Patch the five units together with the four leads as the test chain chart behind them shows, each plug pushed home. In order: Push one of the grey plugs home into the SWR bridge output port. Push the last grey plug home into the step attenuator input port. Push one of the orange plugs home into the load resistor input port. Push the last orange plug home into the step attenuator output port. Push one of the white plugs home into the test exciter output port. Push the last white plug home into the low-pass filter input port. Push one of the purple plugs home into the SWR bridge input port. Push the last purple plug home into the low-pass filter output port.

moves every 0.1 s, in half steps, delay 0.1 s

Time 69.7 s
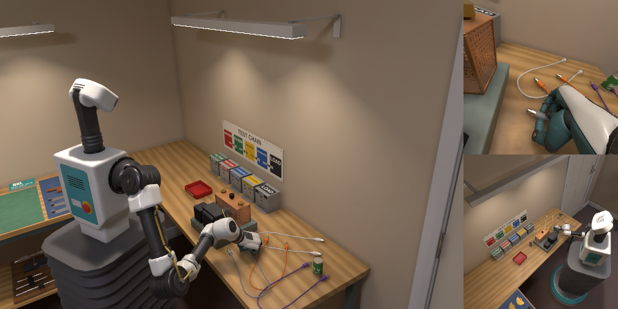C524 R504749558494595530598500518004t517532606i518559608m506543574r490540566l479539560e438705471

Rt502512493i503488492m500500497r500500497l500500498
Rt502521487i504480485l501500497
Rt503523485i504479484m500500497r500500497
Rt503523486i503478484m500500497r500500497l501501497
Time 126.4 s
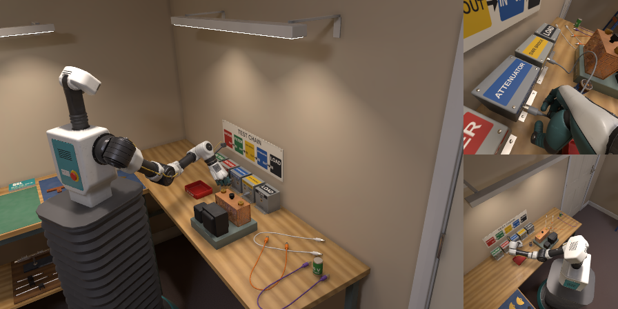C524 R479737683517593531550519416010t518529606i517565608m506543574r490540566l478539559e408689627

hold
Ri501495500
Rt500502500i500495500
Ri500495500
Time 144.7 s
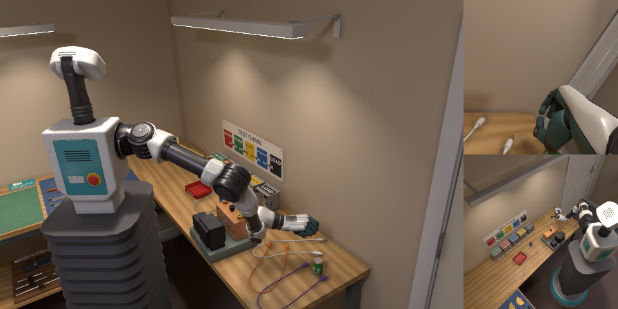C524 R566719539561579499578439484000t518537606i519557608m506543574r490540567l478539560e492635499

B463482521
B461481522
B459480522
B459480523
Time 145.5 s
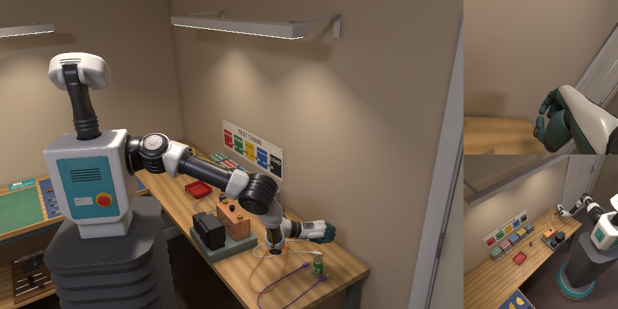C524 R578720530561579507579439493000t518537606i519557608m506543574r490540567l478539560e511635481

B472487515
B477489513
B484492509
B489495506
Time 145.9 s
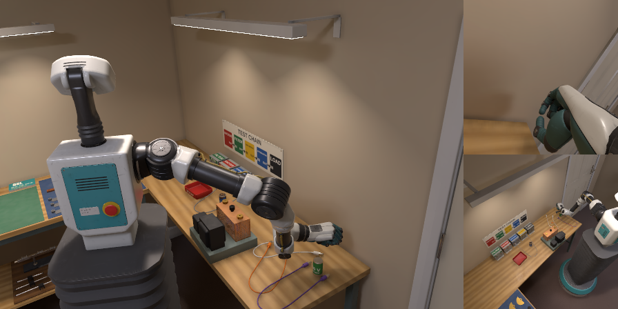C524 R584720527561579510580439497000t518537606i519557608m506543574r490540567l478539560e518635475

hold
hold
hold
hold
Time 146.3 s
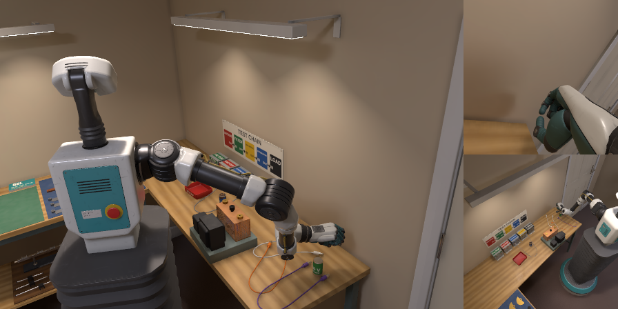C524 R585720526560579511580439498000t518537606i519557608m506543574r490540567l478539560e520635473

R499496498
hold
hold
hold
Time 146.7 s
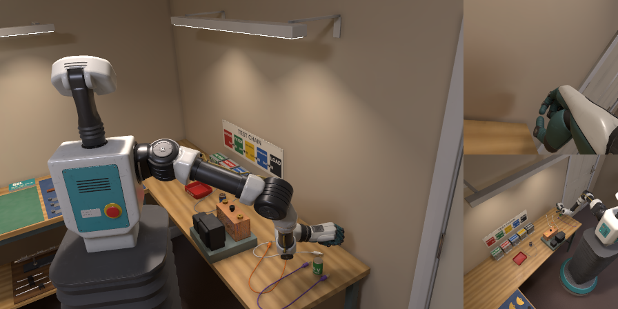C524 R585720526560579511580439498000t518537606i519557608m506543574r490540567l478539560e520635473

hold
R466490522503494495500
R434486539506488492500
R409490546509482494500
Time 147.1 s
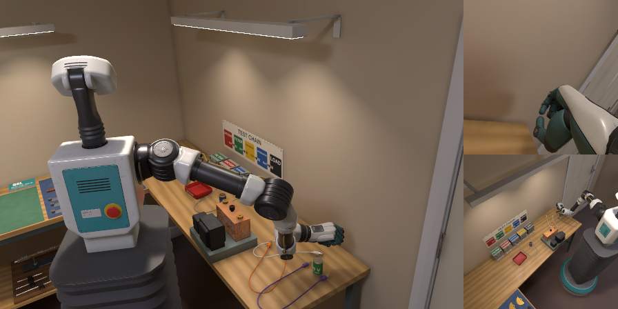C524 R584719527561578512579439499000t518537606i519557608m506543574r490540567l478539560e520636473

R397498540508480498500
R391510532510480506500
R388518524509478512500
R392524515510478514500
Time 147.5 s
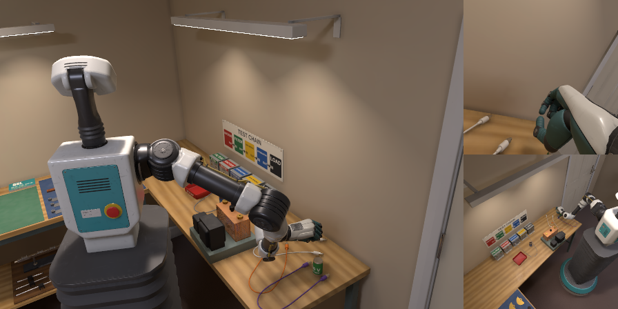C524 R567719535561576522577437504000t518537606i519557608m506543574r490540567l478539560e515642467

R391530511509478516500
R390532507508478521500
R390530507506478523500
R389530505506478523500
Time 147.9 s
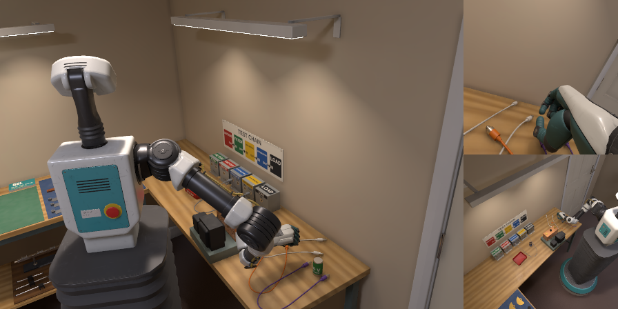C524 R542725538547580536583446513000t518537606i519557608m506543574r490540567l478539560e507649457

R389528505506478523500
R389526503504478524500
R389522503504478524500
R389520503504478524500
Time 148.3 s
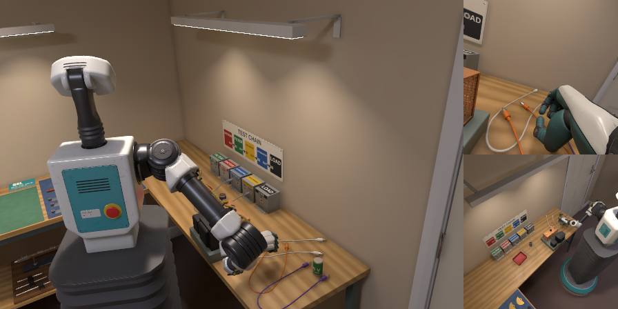C524 R520731539528585545588458523000t518537606i519557608m506543574r490540567l478539560e496656448

R389516503504478524500
R390514501504478524500
R394510500504478522500
R407508500503480520500
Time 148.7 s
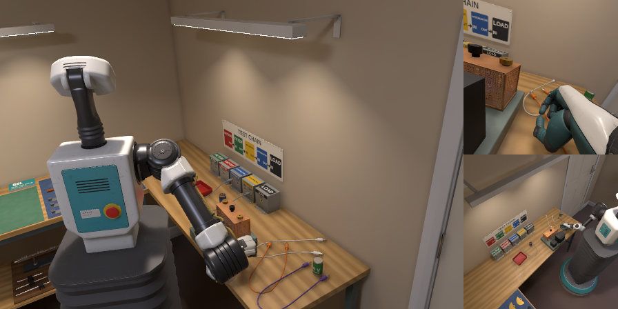C524 R498735539509586551589470535000t518537606i519557608m506543574r490540567l478539560e483660440

R426504502504484515500
R455502502
R482500501499496504500
hold
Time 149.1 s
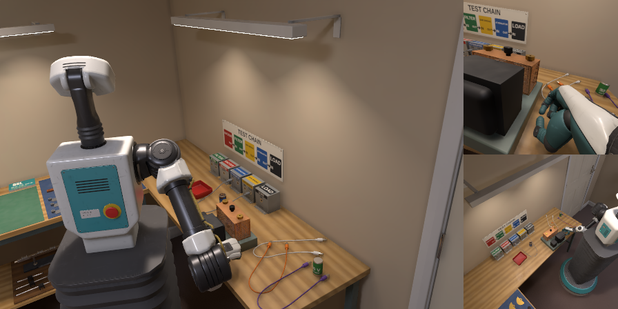C524 R482736539495585553587478543000t518537606i519557608m506543574r490540567l478539560e474662436

hold
R498498501500500500500
R498496501
hold
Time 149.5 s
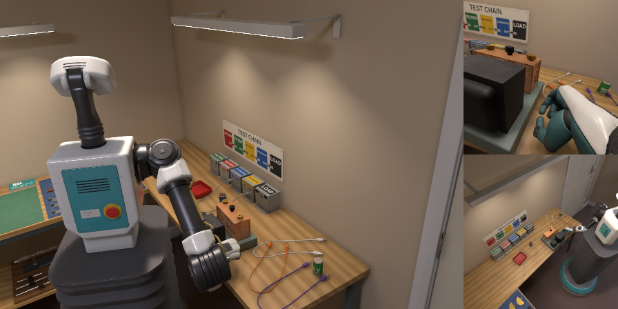C524 R482736539494585553587479544000t518537606i519557608m506543574r490540567l478539560e474661436

R495506505
R491524511
R487536514
R491534513
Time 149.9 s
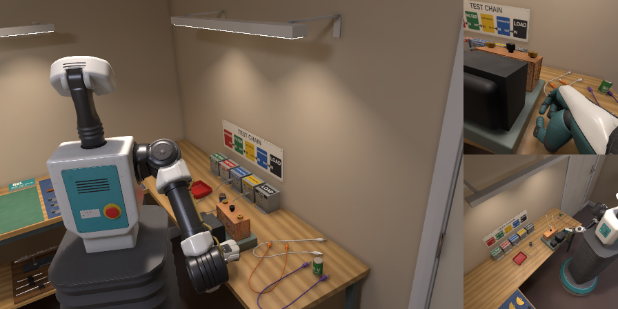C524 R481739540494585553587479544000t518537606i519557608m506543574r490540567l478539560e473663437

R495524514
R497510519
R494502524
R495498526
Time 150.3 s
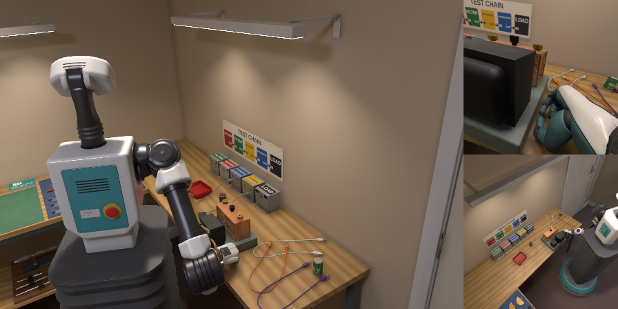C524 R480744543494585553587479544000t518537606i519557608m506543574r490540567l478539560e470668440

R493496527
R492496533
R489494544
R487492553
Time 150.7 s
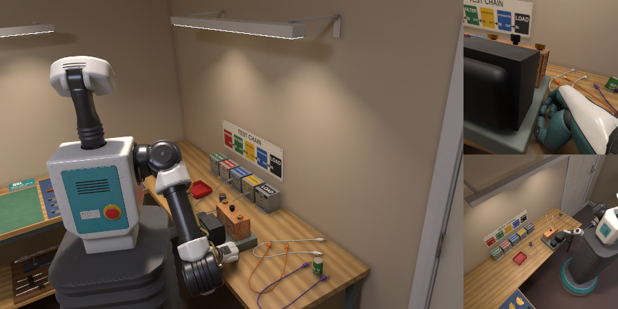C524 R481744545494585552588479543000t516538606i519554605m506543574r490540567l478539560e468670441

R483492561i499504504
R481490567t502500501i498505506
R479488574t503500501i498507507
R496498507500500500500t503501500i499505506r500500499 B500500500
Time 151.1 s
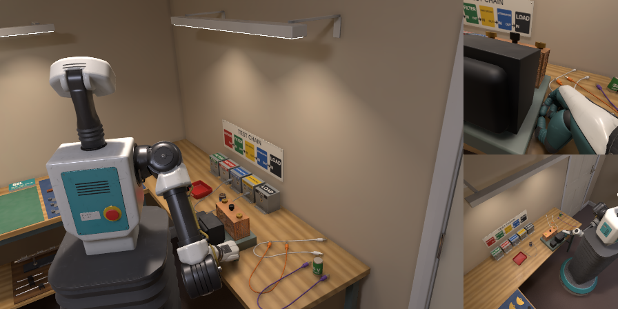C524 R481745548495585552588480543000t515537606i520551602m506543574r490540567l478539560e467673444

Rt503504498i499503504m500500498r500500498l501500498
Rt502507497i500498500m500500497r500500497
Rm500500497r500500497l501500497
Rm500500497r500500497
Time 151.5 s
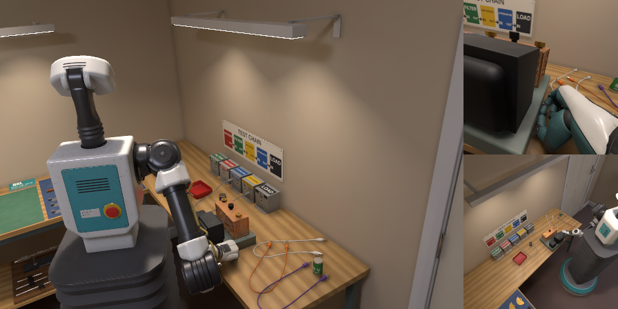C524 R481745549495585552588480543000t518542604i519554606m506543572r490540564l479539558e468672444

Rt500501499m500500497r500500497l501500497
R499494502t500495502i500503502m500500502r500500502l500500502
R499492513m500500502r500500502l500500502
R497492519
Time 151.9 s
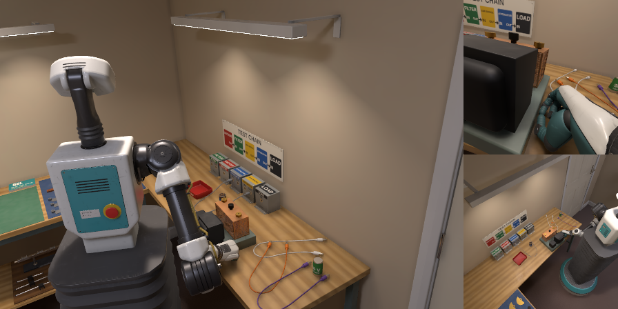C524 R481745548494585552588480543000t518541605i519554606m507543570r490540562l479539556e468672444

R496492522i499502501m500500502r500500502l500500502
R495490526
R494492531i499503502m500500502
R492492533t501500501i499504502
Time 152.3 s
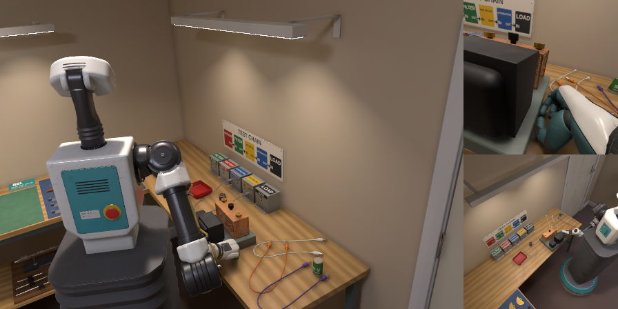C524 R481744549495586551588480542000t517537606i519554606m507543573r490540566l479539559e467673444

R490492538i499504503
R488490541i499505504
R487490543
R488490541t502501501i498506505
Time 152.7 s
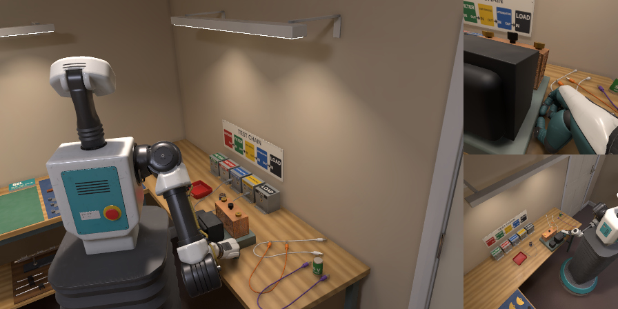C524 R482745550495586551589480542000t516537606i519554605m507543574r490540566l479539560e467674446

Rt503501501i498507506
R489490534
Ri498508507
Rt504501501
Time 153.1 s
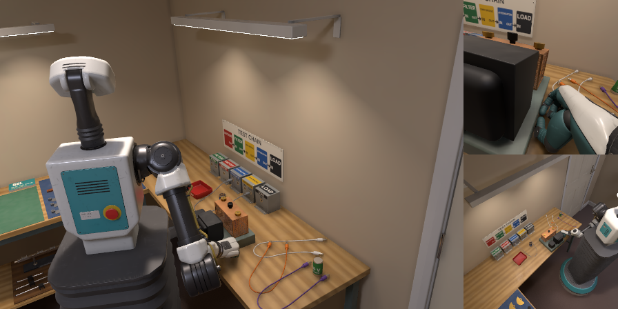C524 R481745552495586551588480542000t516537607i519554606m507543574r490540566l479539560e466675447

Rt504501500i498509507
hold
Rt505501500i498509506
Ri498509506
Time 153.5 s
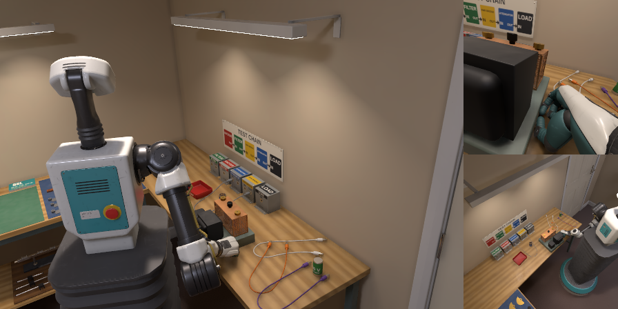C524 R481744553495586551588480542000t517538607i519556608m507543574r490540566l479539560e466675447

Ri498509505
Rt504500499
hold
Ri499505502
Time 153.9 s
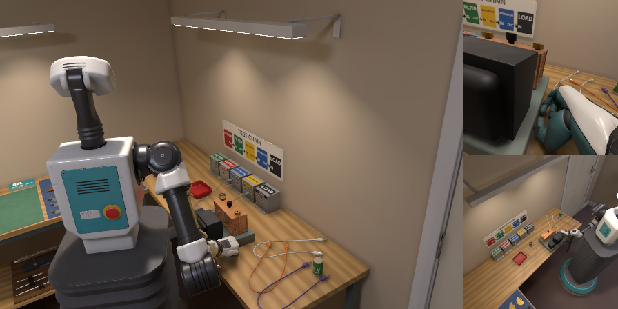C524 R481744553495586551588480542000t517538607i518560610m507543574r490540566l479539560e466675447

Rt504500500i499504502
Ri499502501
Ri500501501
Ri499500500
R492494517i500499500
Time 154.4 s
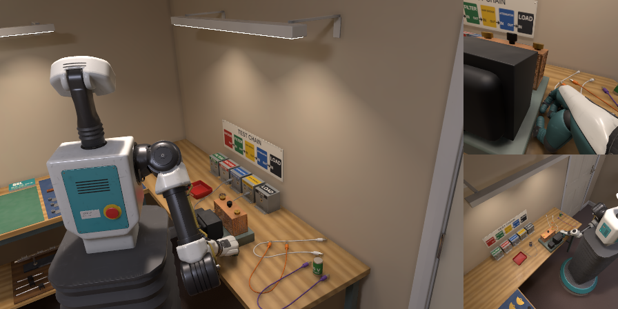C524 R481744554495586551588480542000t518537606i518561610m507543574r490540566l479539560e466676448

R491494521i500499499
R492492525i500498499
R491492527i501497499
R489492530i501497499
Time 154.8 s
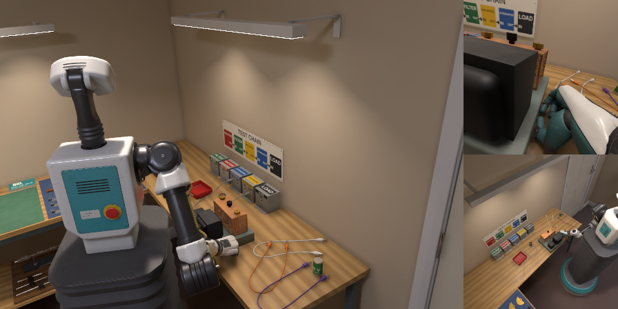C524 R481744555495586551588480542000t518537606i518560610m507543574r490540566l479539560e466676448

R488492532i501496498
R487492537
R486490539i501496498
R486490539t504500502
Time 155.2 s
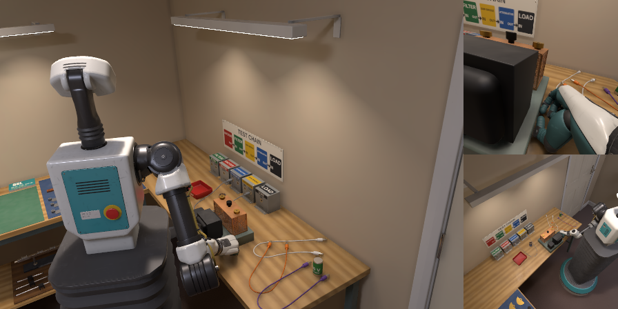C524 R481745556495586551589480542000t517538605i518559608m507543574r490540566l479539560e465677449

R484490540i501496499
R484488542
R485488543
R483488544
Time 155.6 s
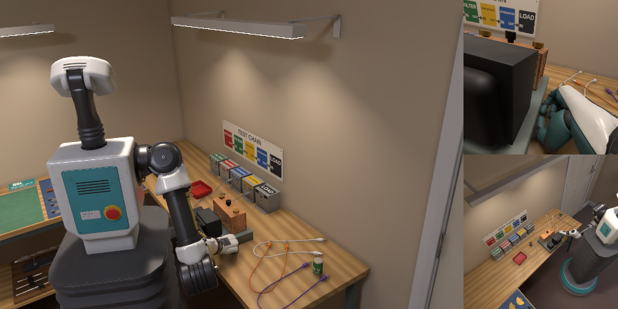C524 R481745558495586551589480542000t517538605i518557607m507543574r490540566l479539560e464679451

R483488546
R483488546
R482488548i500498501
R482486548
